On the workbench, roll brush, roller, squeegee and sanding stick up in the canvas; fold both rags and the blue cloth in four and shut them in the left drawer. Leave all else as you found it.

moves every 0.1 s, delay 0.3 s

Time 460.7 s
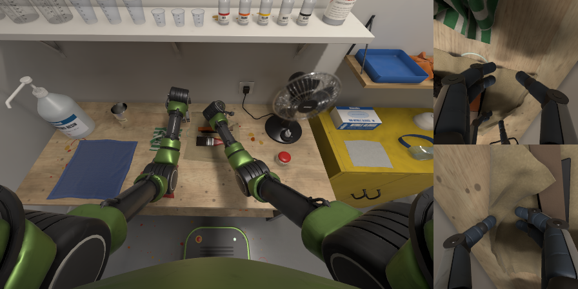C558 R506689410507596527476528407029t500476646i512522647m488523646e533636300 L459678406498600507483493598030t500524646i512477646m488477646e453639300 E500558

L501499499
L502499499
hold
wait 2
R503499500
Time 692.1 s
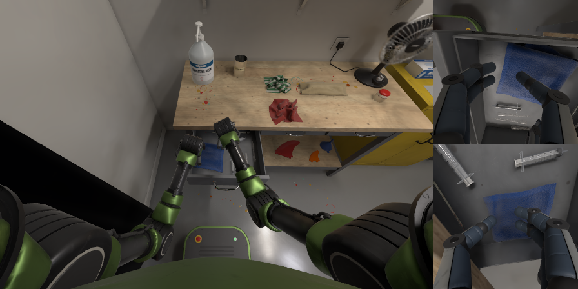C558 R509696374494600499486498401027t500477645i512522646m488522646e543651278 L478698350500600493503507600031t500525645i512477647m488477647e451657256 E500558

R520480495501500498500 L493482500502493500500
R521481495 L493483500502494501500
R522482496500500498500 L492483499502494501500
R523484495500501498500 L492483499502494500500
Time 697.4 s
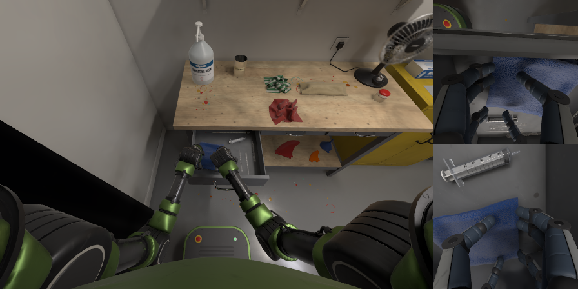C558 R506716349492600500481498402031t500475645i512524646m488524646e551657257 L478716353508600505505495600033t500525645i512476647m488476647e449658250 E500558

L500500500
R500500499
hold
hold
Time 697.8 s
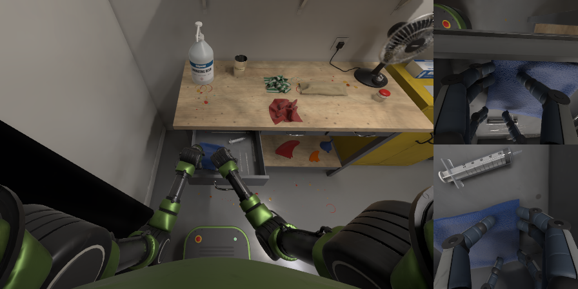C558 R506717349492600500481498402031t500475645i512524646m488524646e551657257 L478717354508600505506495600033t500525645i512476647m488476647e449658251 E500558

hold
R500502499 L500502499
R500504499 L500504499
R500506499 L500506499
R500506499 L500506499
R500505499 L500506499
R500504499 L500505499
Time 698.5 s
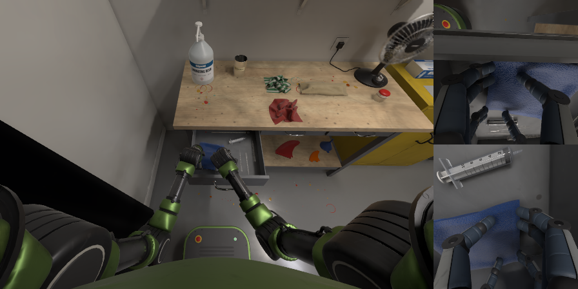C558 R506718349492600500481498402031t500475645i512524646m488524646e551657257 L479718354508600505506495600033t500525645i512476647m488476647e449658251 E500558

R500504499 L500504499
R500503499 L500504499t500499501
hold
hold
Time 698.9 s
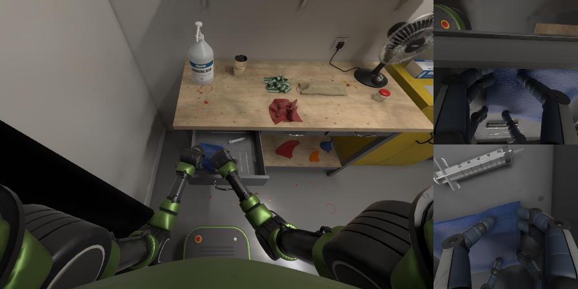C558 R506720349492600500481498402031t500475645i512524646m488524646e550657257 L479720354508600505506495600033t500526645i512476647m488476647e449658251 E500558

R500501500
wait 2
Rt500500501
Rt500499501
Rt500503501i500496501m500497501 Lt500495500i500504500m500505500
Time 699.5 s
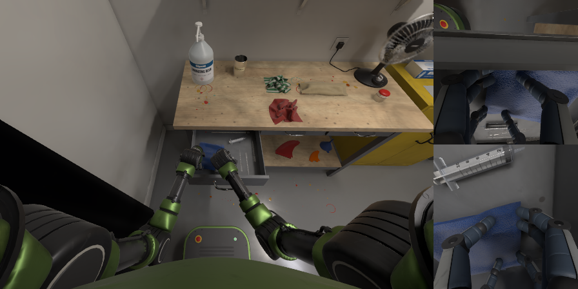C558 R506721349492600500481498402031t500475645i512524646m488524646e550657258 L479720355508600506506494600032t500525646i512476647m488476647e449658251 E500558

Rt500505500i500496500m500496500 Lt500494500i500505500m500506500
Rt500505500i500495500m500495500 Li500505500m500506500
Rt500506500i500494500m500495500 Lt500494500i500505500m500506500
Rt500505500m500495500 Lt500494500i500505500m500506500
Rt500505500i500495500m500495500 Lt500497500i500505500m500506500
Rt500506500i500494500m500495500 Lt500500499i500505500m500507499
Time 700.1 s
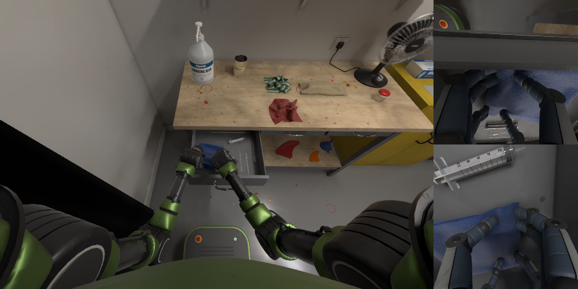C558 R506721349492600500481498402023t500480646i512520647m488520647e550657258 L479720355508600506506494600023t500521646i512481647m488481647e449658251 E500558

Rt500505500i500494500m500495500 Li500505500m500507499
Rt500506500i500494500m500495500 Li500505500m500507500
Rt500506500i500494500m500494500 Li500505500m500506500
Rt500502499i500493499m500494499 Lt500501501i500506500m500506500
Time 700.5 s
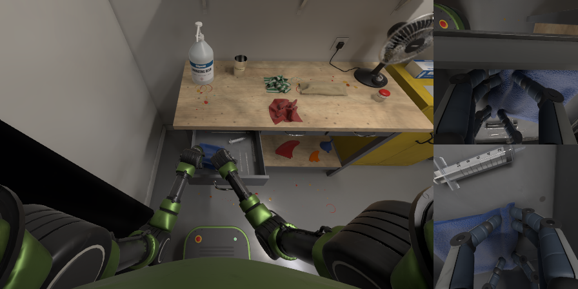C558 R506721349492600500481498402011t500486646i512513647m488515647e550657258 L479720355508600506506494600015t500519645i512486647m488487647e449658251 E500558

Rt500501499i500492499m500493499 Li500506500m500508499
Ri500492499m500493499 Li500506500m500508499
Ri500493499m500493499 Li500507499
R501501499i500493499m500492499 Li500507499
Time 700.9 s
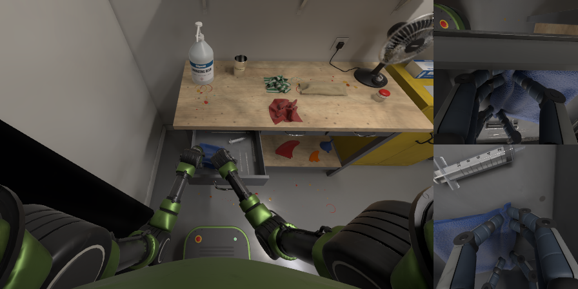C558 R506721349492600500481498402005t500488646i512509648m488511648e550657258 L479720355508600505506494600011t500520645i512491647m488492648e449658252 E500558

Rm500492499 Lt500492498i500507497m500509496
Rt500508497i500492497m500492497 Lt500479492i500516492m500518491
Rt500521490i500483491m500482491 Lt500469484i500524486m500526485
Rt500532481i500475484m500474484 Lt500468482i500525484m500527483
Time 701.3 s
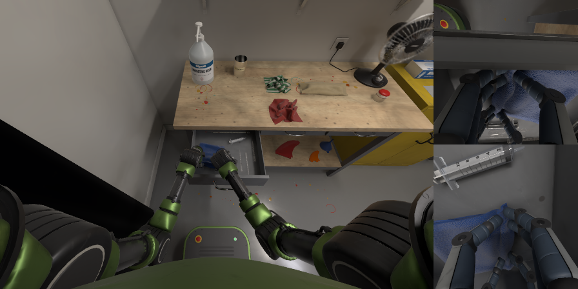C558 R506721349492600500481498402003t500486646i512504648m488509649e550657258 L479720355508600505506494600008t500521646i512495648m488495648e449658252 E500558

Rt500533479i500473483m500472483
hold
Rt500530481
hold
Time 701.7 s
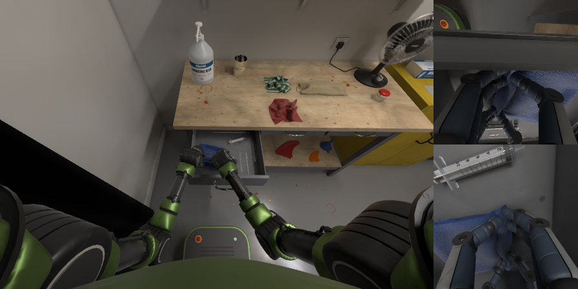C558 R506721349492600500481498402000t500490644i512503647m488505647e550657258 L479721354508600505506494600000t500515643i512497647m488498647e449658251 E500558

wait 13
R501499499 L499500499
R501497499 L499498499
R501493499 L499494499
R501490499 L499491498
R501487499 L499487499i500524485
R501484498 L499484499t500472485
R501483498 L500483499
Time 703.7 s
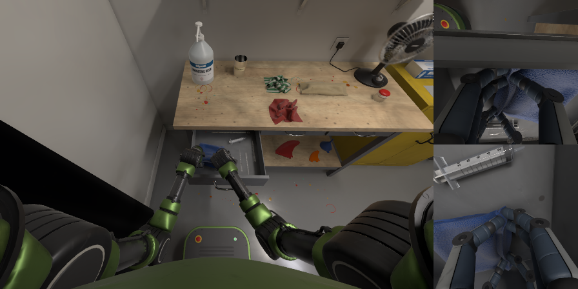C558 R506720349492600500481498402000t500490644i512503647m488505647e550657257 L479720354508600505506495600000t500515643i512497646m488498647e449658251 E500558

R501484499 L500484499
R501489499 L500489499
hold
hold
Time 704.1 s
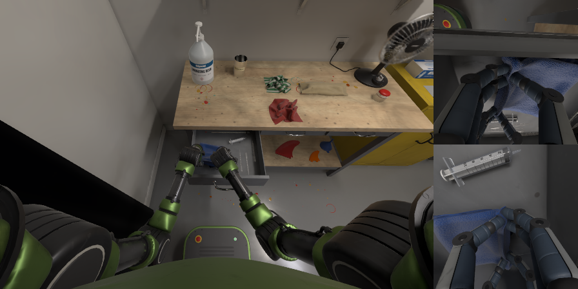C558 R506715349492600500481498402000t500490644i512503647m488505647e551657257 L479715354508600505506495600000t500515643i512497646m488499647e449658251 E500558

R501499499
hold
L499498500
R501496500 L499496500
R502493501 L500492501
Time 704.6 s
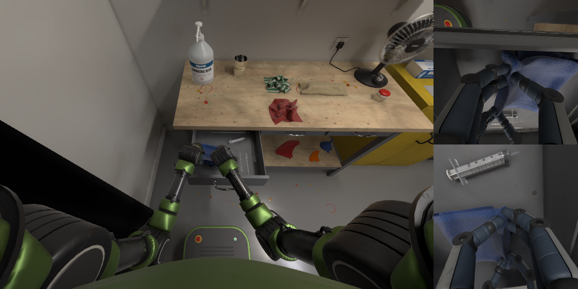C558 R506712349492600500481498402000t500490644i512503647m488505647e551657257 L479713354508600505506495600000t500515643i512497646m488499647e449658251 E500558

R502488502 L501488502
R503486503 L501485504
R503484504 L501483505
R503483505 L501483506
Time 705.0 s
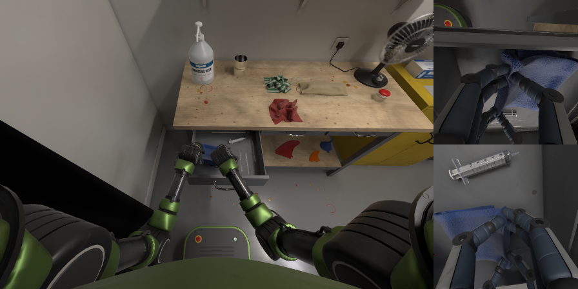C558 R506711349492600500481498402000t500490644i512503647m488505647e551657257 L479711354508600505506495600000t500515643i512497646m488499647e449658251 E500558

R503483506 L501483506
R503483507 L501483507
R503484508 L501483508
R503485509 L501484509
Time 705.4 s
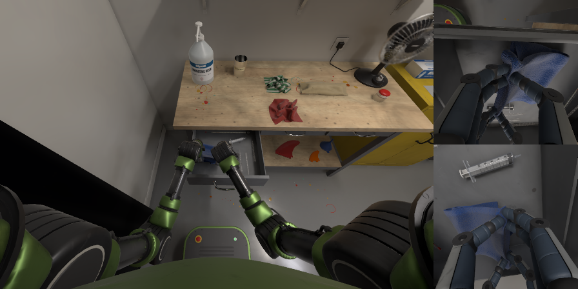C558 R507706351492600500481498402000t500490644i512503647m488505647e550657258 L480706356508600505506495600000t500514643i512497646m488499647e449658253 E500558

R503485510 L501484510
R503486510 L502485511
R503486511 L502486512
R503486512 L501486512
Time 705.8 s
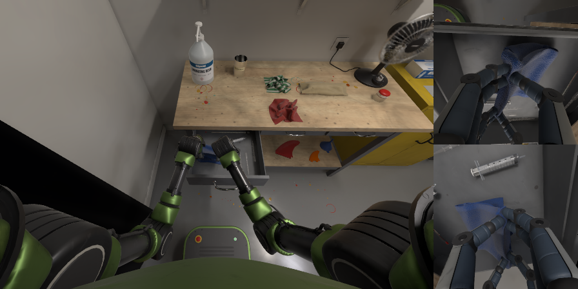C558 R507700354492600500481498402000t500490644i512503647m488505647e549656261 L480701359508600505506495600000t500514643i512497646m488499647e450657256 E500558

R504487512 L501486512
R503488512 L501487512
R503488512 L502488513
R503489513 L502489513
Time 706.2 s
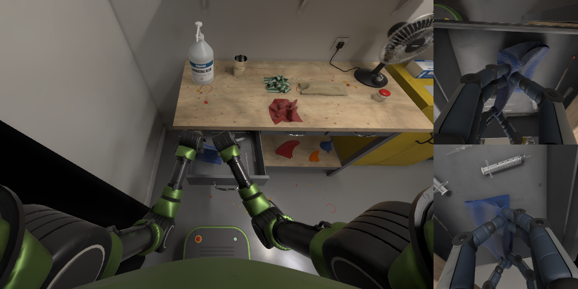C558 R508696358492600500481498402000t500490644i512503647m488505647e548656264 L481696363508600505506495600000t500514643i512497646m488499647e452657260 E500558

R504489513 L502489514
R503490514 L502489514
R503491514 L502490514
R503491515 L502491514
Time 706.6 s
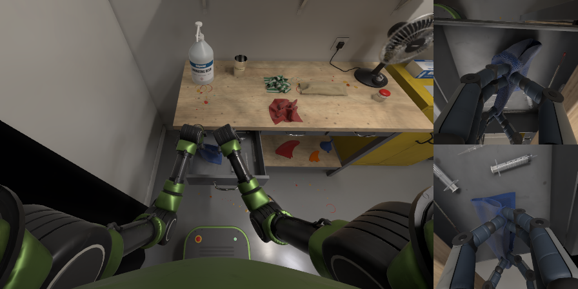C558 R509692363492600500481498402000t500490644i512503647m488505647e546654268 L482692368508600505506495600000t500514643i512497646m488499647e453656265 E500558

R504492515 L502491515
R504492515 L502492516
R503493515 L502493516
R503494515 L502493516
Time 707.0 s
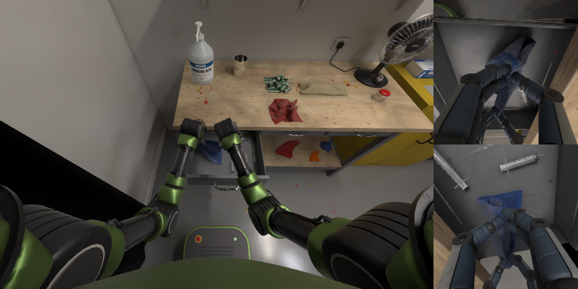C558 R510689368492600500481498402000t500490644i512503647m488505647e545653273 L483689373508600505506495600000t500514643i512497646m488499647e454654271 E500558

R503495514 L501494514
R503496512 L501495512
R502497509 L501497510
R502498507 L500497507
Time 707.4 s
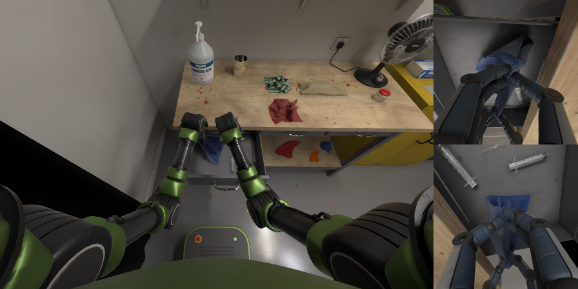C558 R511687373492600500481498402000t500490644i512503647m488505647e544651278 L483687379508600505506495600000t500514643i512497646m488499647e456652276 E500558

L500498504
hold
hold
hold
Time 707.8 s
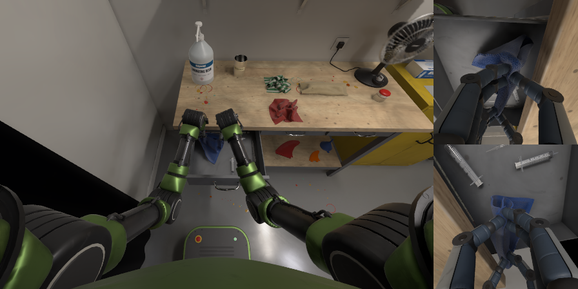C558 R511686377492600499481498402000t500490644i512503647m488505647e543650281 L484686382508600504506495600000t500514643i512497646m488499647e457651280 E500558

hold
hold
hold
hold
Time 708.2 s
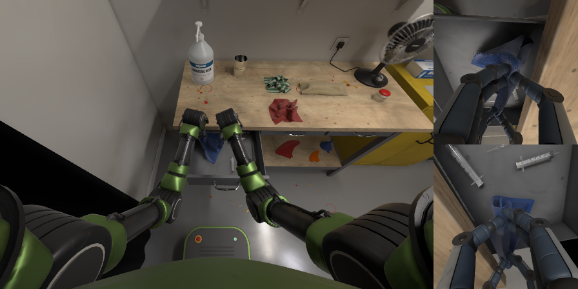C558 R511686377492600500481498402000t500490644i512503647m488505647e543649281 L484686382508600505506495600000t500514643i512497646m488499647e457651280 E500558

hold
R500499498 L499499499t500476487i500520488m500521487
R500499497 L499499498t500490495i500503495m500503495
L499498497t500508501i500483500m500481500
R501499497 L499498497t500515502i500476500m500475500
R501498497 L500498497t500517503i500476501m500475500
R500498496 L500499497t500510502i500486500m500486500
L501499496t500503501i500495500m500495500
